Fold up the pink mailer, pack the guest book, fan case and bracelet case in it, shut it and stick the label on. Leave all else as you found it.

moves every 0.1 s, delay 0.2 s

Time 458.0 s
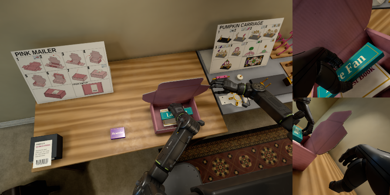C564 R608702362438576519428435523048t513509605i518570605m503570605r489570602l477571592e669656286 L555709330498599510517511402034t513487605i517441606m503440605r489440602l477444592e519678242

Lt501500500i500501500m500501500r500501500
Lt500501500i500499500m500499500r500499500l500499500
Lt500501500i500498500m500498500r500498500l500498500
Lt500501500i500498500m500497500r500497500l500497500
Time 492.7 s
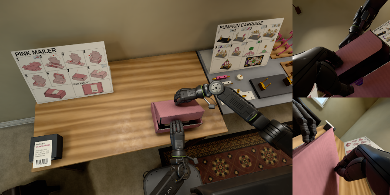C564 R555698339463593497408463493000t511541602i518542606m503540604r490542602l477543592e646664292 L555704309507556583510582444053t512494604i517428605m503428605r489428602l476425591e506675211

R503519491t501505497i499493497m500498499 L503524487490500499500r501500500
R503518491t500496500i499498499m499501500 L503511481492500499500r501499499
R503517492i498500500m499501501 L505498474r501498499
R502515495i500499500m500501501 L505488468m500498500
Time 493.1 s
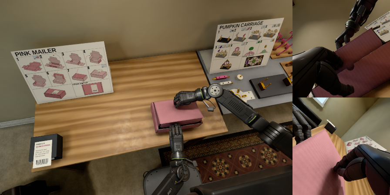C564 R555703337463593497408462493000t512540602i520542605m504540604r490542602l477543592e646665290 L555713305508563577511576436053t512494604i517428605m503428605r489429603l476425591e507675210

R501514496t500499500 L505485468m500501500
R501513497t501504499i499495498m500499499 L504488476e485487479
R501512497t502513495i498490496m500496498 Le488490487
R502510498t503520490i497486494m501495497 Lm500501500
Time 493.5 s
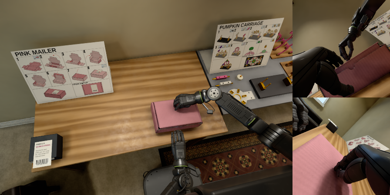C564 R555707335463593497408463493000t512538602i519543606m503540605r490542602l477543592e646666288 L557709296508566575511574434054t512494604i517428605m503427605r490427602l476425591e506672203

R502507499t503519490
hold
Rt504518491i498487494m501494497
hold
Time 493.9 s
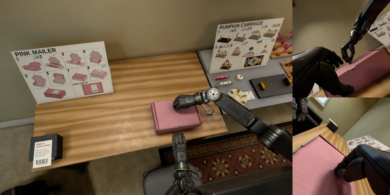C564 R555709335463593497408462493000t511542601i518540605m504541604r490542602l477543592e645667287 L557708294508565575511574434053t512494604i517428605m503428605r490427602l476425591e507671200

hold
Rt503513493i498491496m500495499
Rt501505497i499496498m499497500
Rt499496500i499501500m499500501 L501500499
Rt499495501i499501500m499500501 L500500499
hold
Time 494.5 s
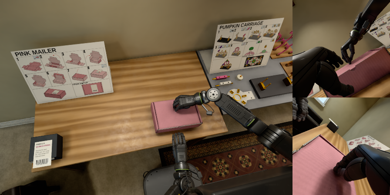C564 R555709335463593497408462493000t512542601i520540605m504541604r490542602l477543592e645667287 L557708294508565575511574434053t512494604i517428605m503428605r490427602l476425591e507671200

Rt499497501
Ri500499500
hold
Rt499497500i500499500 Lt500499500r500501500l501501500
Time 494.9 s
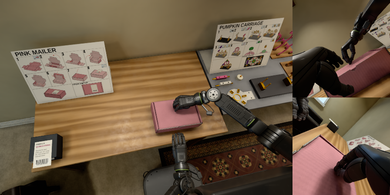C564 R555709335463593497408462492000t512540601i519542605m503541604r490542602l477543592e645667287 L557708294508565575511574434053t512494604i517428605m503428605r490427602l476425591e506671200

R502498501500500499500 L489496498497501500500t500494500i500506500m500506500r500506500l501507500
R502489501500500497500 L469488496492501501500t500488500i500511500m500512500r500512500l500512500
R504482502500500496500t499497501 L451481495488502501500t500492500i500508500m500509500r500508500l500506500
R506479503500501496500m500501501 L440477495486503502500t501492499m500502499r500505500l500504500
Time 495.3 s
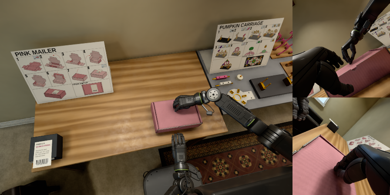C564 R555708335463593497408463492000t512540601i520542605m503541604r490542602l477543592e646667287 L556708294508566575511574434050t513492604i517429605m503429605r490429602l477428592e506671199

R512482506500501496500 L436479498485503501500t500499500i500503500m500502500l500503500
R518486510500500496500 L435483503485503502500i500502500m500501500r500503500
R528489516500500495500i501500500 L435487507485502502500t500490498i500507498m500505499e424445517
R538489522500500494500 L435490510484502502500t500498500i500501500m500502500
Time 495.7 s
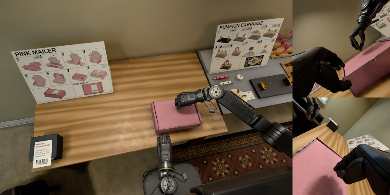C564 R557702336467595498406467493000t512539601i520542605m503540605r490542602l477543592e648665289 L536701291510577562508562422032t513483604i517439606m503438605r490438602l477437592e491661194

R536491521500501494500 L435491512484502501500t500494499i500504500m500502500
R526494514 L435492513484502501500t500503501i500498501m500500501
L435493512485502501500
Ri499501500 L434493513485502502500
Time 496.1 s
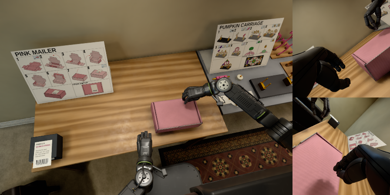C564 R567698343473596498404473493000t512539601i521541605m503540605r490542602l477543592e653661292 L515698293511587548505547412023t513478604i517443605m503441605r490440602l477438592e469646200

L434493514485502502500
L435493515485503502500
L435493515485503502500
L435494514484503502500
